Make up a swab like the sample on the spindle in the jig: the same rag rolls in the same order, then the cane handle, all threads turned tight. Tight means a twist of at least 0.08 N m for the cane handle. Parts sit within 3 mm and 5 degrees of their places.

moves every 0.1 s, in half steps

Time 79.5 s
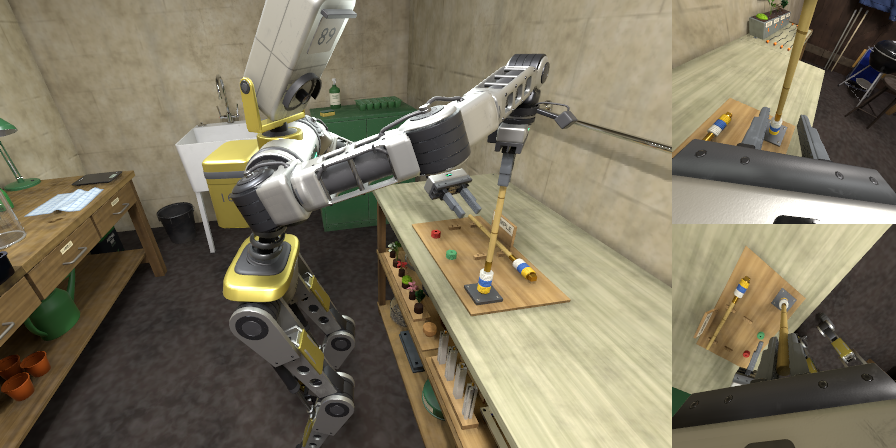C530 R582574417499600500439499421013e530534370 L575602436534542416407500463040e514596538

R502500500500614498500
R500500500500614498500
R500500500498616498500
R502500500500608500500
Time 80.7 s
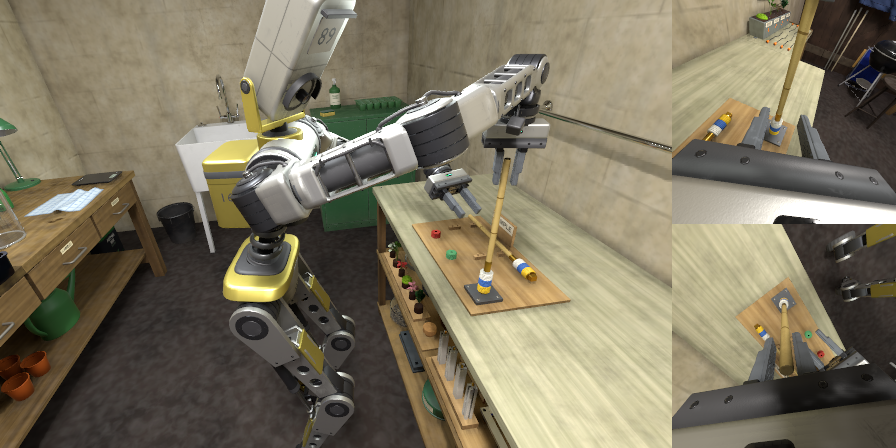C530 R582574417499600501402499522024e529532370 L575602436534542416407500463040e514596538

R500500500500406498500
R500502500498388500500
R500502500498386500500
R500500500500384500500
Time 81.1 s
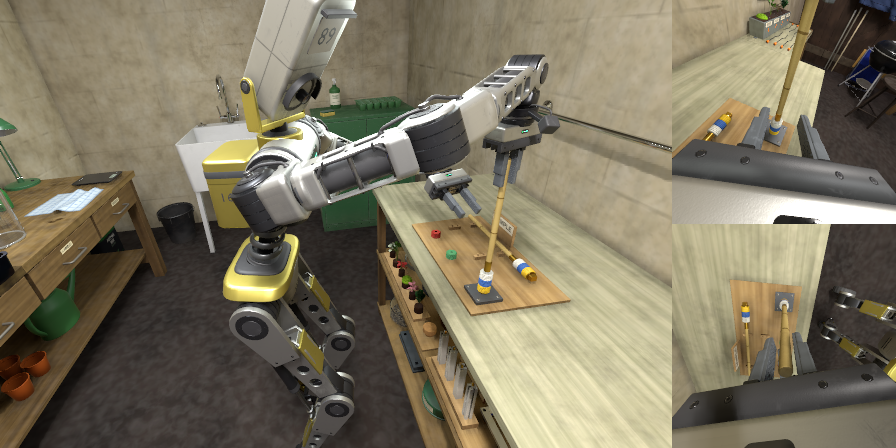C530 R582575417500600500415500447024e530533369 L575602436534542416407500463040e514596538

R500500500500384500500
R500500500500384500500
R500500500500384500500
R500500500500384498500
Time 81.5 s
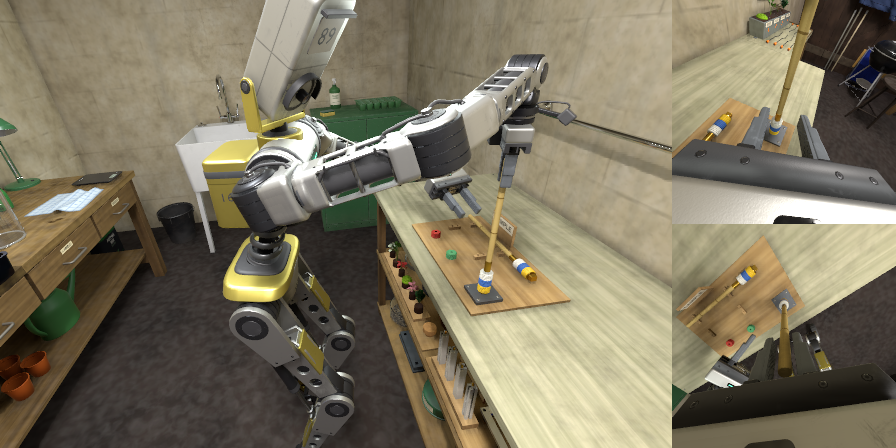C530 R582574417500600500487500401024e531535369 L575602436534542416407500463040e514596538

R500500500500384500500
R500500500500384500500
R500500500500386500500e500498500
R500500500500386500500
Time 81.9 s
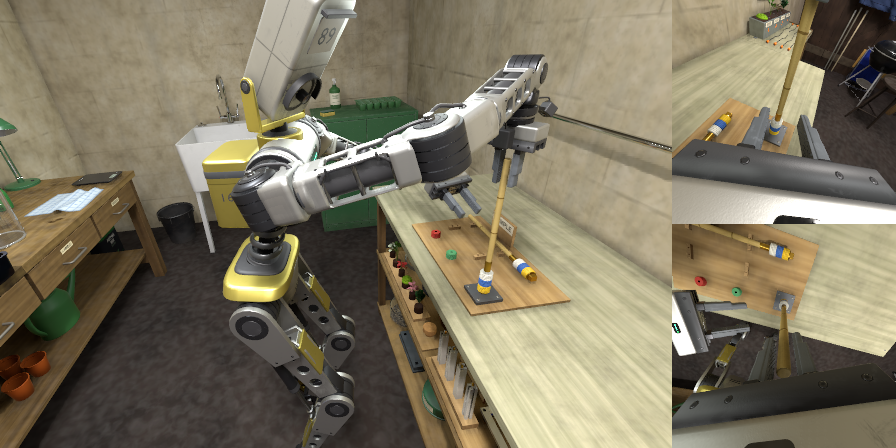C530 R582575417500600500568500426024e531536369 L575602436534542416407500463040e514596538

R500500500500384500500
R500500500500384500500
R500500500500384500500
R500500500500384500500
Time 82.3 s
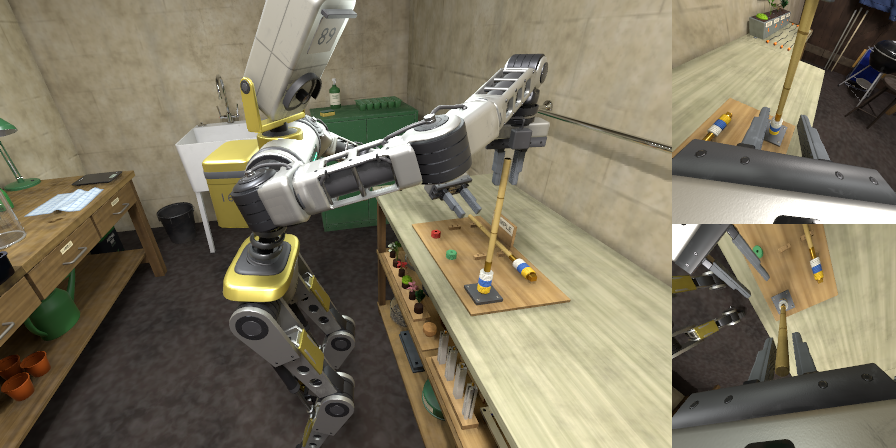C530 R582574417500600500600500505024e531537369 L575602436534542416407500463040e514596538

R500500500500384500500
R500500500500384500500
R500500500500384500500
R500500500500384500500
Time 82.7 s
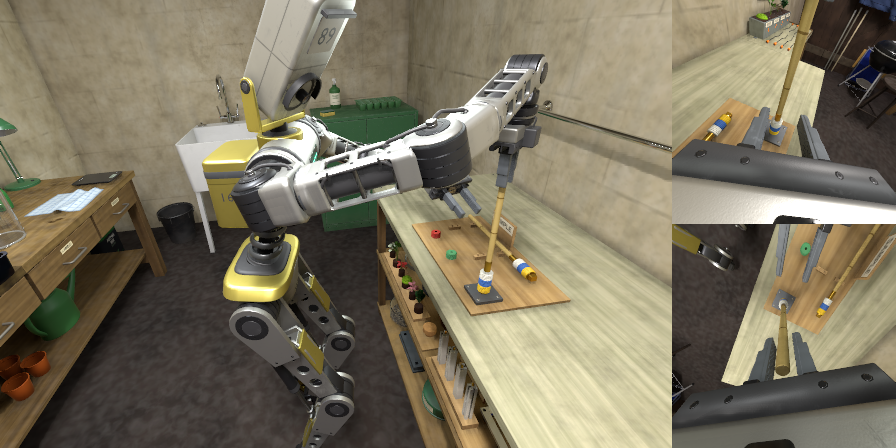C530 R582574417500600500560500580024e532539369 L575602436534542416407500463040e514596538

R500500500500386500500
R500500500500386500500
R500500500500392500500
R500500500500432500500
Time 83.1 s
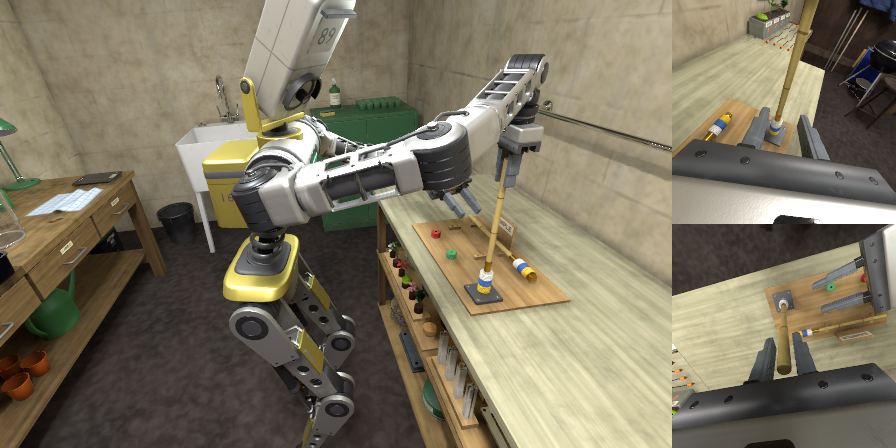C530 R582574417500600500479500598024e532540369 L575602436534542416407500463040e514596538

R500500500500476500476
R500500500500508500500
R500500500500530500500
R500500500500566500500
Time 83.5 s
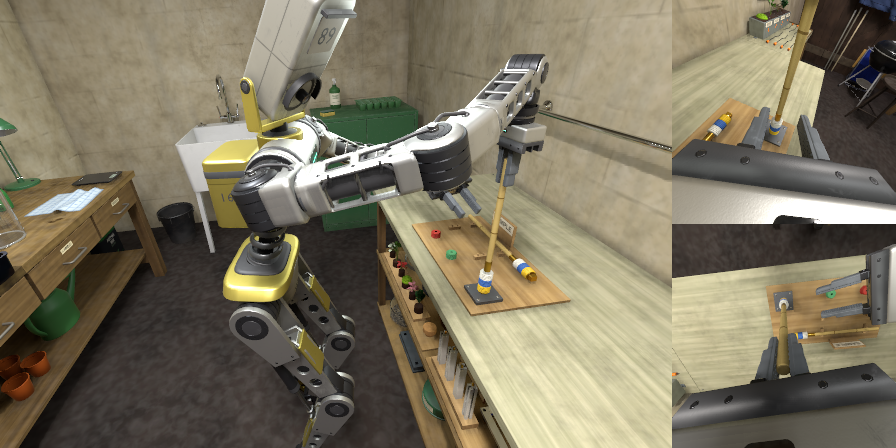C530 R582574417500600500479500598013e532540369 L575602436534542416407500463040e514596538

R500502500500598500500
R500502500500612500500
R500502500500614500500
R500502500500614500500
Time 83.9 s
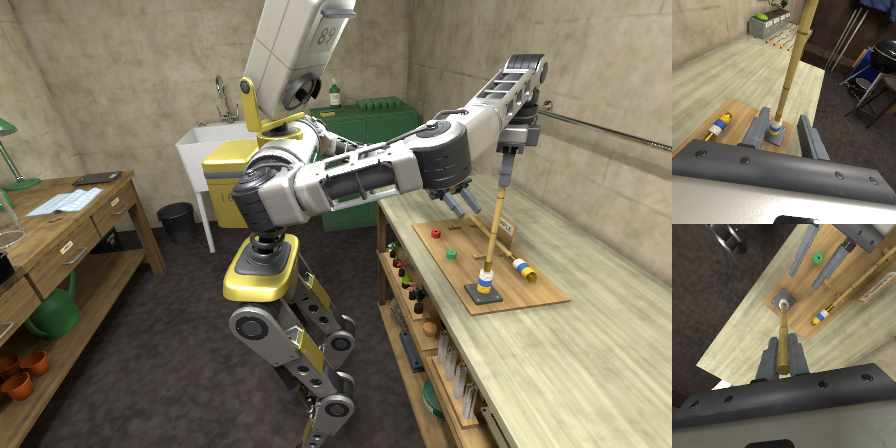C530 R582574417500600500555500584013e532539369 L575602436534542416407500463040e514596538

R500502500500614500500
R500502500502614500500
R500502502502614500500
R502502502500614500500e496486502
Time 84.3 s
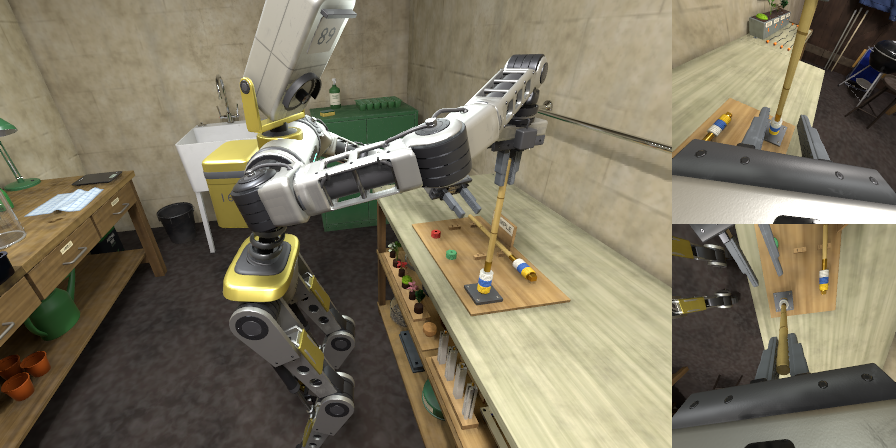C530 R582574417500600500599500512013e532538369 L574602436534542416407500463040e514596538

R502502502500614500500
R502502500502614498500
R500502500502614498500
R502502500502616498500
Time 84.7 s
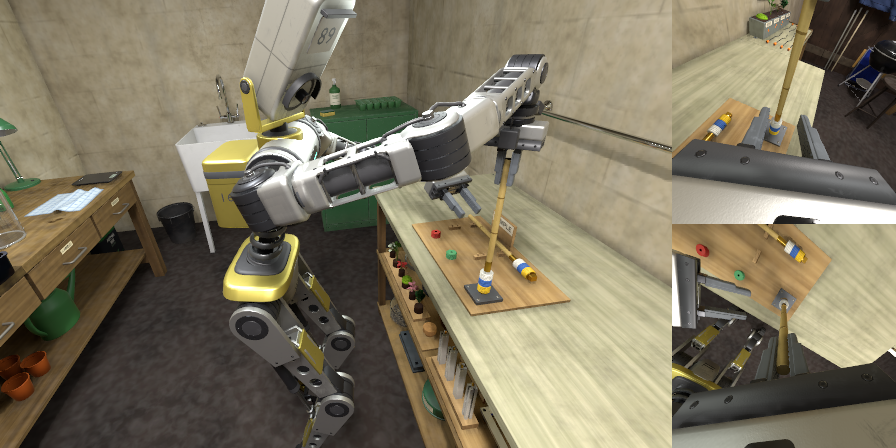C530 R582574417499600500566500425013e531536369 L574602436534542416407500463040e514596538

R502502502500614498500
R502502502500614498500
R502502500500614498500
R502502500500614498500
